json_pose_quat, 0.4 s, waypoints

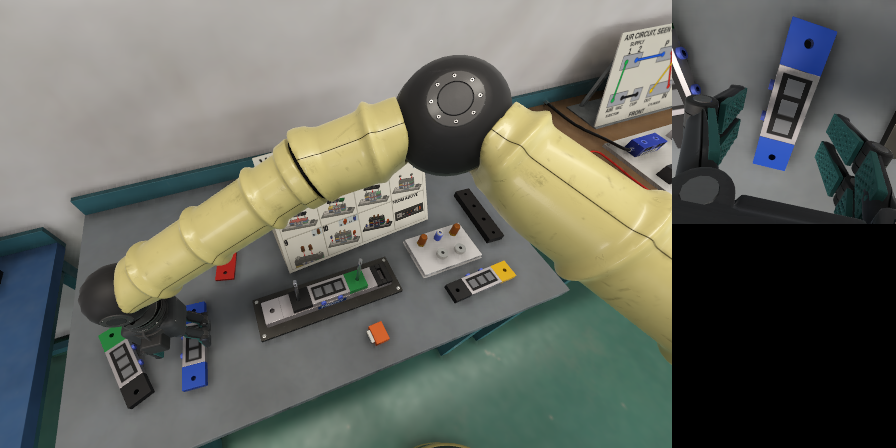R 867 0 907, 1 1 -100, -68 -73 -1, 79. Base. Camera 527 -21 1544, 30 -49 -82, -85 -53 2
{"arm": {"position": [0.867, 0.000, 0.907], "rotation": [0.004, -0.930, 0.368, -0.002], "gripper": 0.079}, "base": [0.000, 0.000, 0.000]}

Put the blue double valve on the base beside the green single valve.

{"arm": {"position": [0.868, -0.002, 0.857]}}
